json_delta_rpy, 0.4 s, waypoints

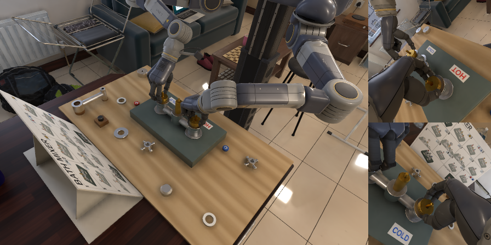R 468 -86 127, 2 0 -100, 99 15 2, 31, tips 10 24 124, 26 70 125, 5 70 125, -10 41 57, -22 41 52. L 470 87 127, -1 -1 -100, 27 96 -1, 32, tips 22 -24 124, 23 -72 125, 4 -70 125, -10 -41 57, -21 -40 52. Base. Camera 938 414 713, -53 -43 -73, -68 72 7

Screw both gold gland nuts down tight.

{"right": {"position": {"x": -0.9, "y": 2.2, "z": -0.5}, "rotation": {"roll": 0.3, "pitch": 0.1, "yaw": -0.2}, "grip": 0.20, "thumb": {"thumb_x": 0.5, "thumb_y": -0.8, "thumb_z": 0.1}, "index": {"index_x": -0.7, "index_y": 1.3, "index_z": -0.2}, "middle": {"middle_x": 0.0, "middle_y": 1.0, "middle_z": 0.0}, "ring": {"ring_x": -0.6, "ring_y": 0.7, "ring_z": -0.5}, "little": {"little_x": -0.3, "little_y": 0.2, "little_z": 0.2}}, "left": {"position": {"x": -1.5, "y": 0.0, "z": -0.4}, "rotation": {"roll": 0.2, "pitch": 0.0, "yaw": -0.6}, "grip": 0.20, "thumb": {"thumb_x": 0.3, "thumb_y": 0.8, "thumb_z": 0.1}, "index": {"index_x": 0.0, "index_y": -0.9, "index_z": 0.5}, "ring": {"ring_x": 0.4, "ring_y": 0.3, "ring_z": 0.3}, "little": {"little_x": -0.3, "little_y": 0.3, "little_z": 0.4}}, "base": {"forward": 0.0, "left": 0.1, "turn_left": 0.0}}
